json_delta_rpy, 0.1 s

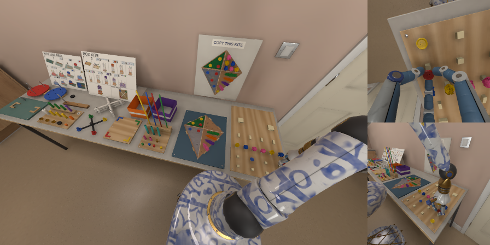R 391 -344 795, 1 1 -100, 66 75 1, 20, tips 0 -19 147, 15 9 146, -16 9 147. Base. Camera 12 170 1519, 58 15 -80, 25 -97 0

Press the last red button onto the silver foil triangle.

{"arm": {"grip": 0.04}}
